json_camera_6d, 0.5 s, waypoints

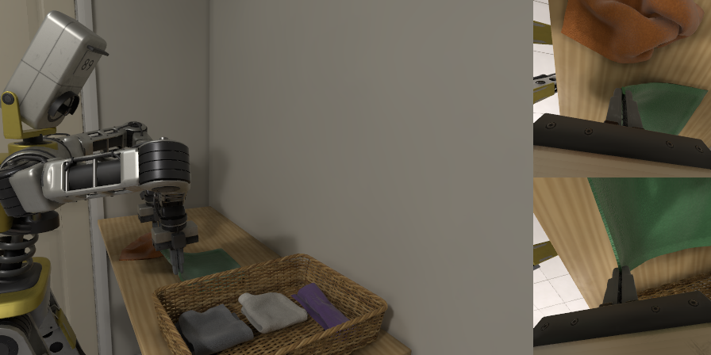R -238 246 956, 2 97 23, 88 -13 46, 3. L -348 200 1156, 2 97 24, 88 -13 46, 4. Base. Camera 532, 4 -98 -21
{"right": {"position": [-0.238, 0.246, 0.956], "rotation": [-0.478, -0.196, 0.856, 0.878, -0.130, 0.461], "gripper": 0.003}, "left": {"position": [-0.348, 0.200, 1.156], "rotation": [-0.479, -0.201, 0.854, 0.878, -0.128, 0.462], "gripper": 0.004}, "base": [0.000, 0.000, 0.000]}

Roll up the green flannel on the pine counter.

{"right": {"position": [-0.247, 0.254, 0.952], "rotation": [-0.479, -0.196, 0.856, 0.878, -0.120, 0.464], "gripper": 0.000}, "left": {"position": [-0.356, 0.209, 1.154], "rotation": [-0.478, -0.201, 0.855, 0.878, -0.113, 0.464], "gripper": 0.002}, "base": [0.000, 0.000, 0.000]}
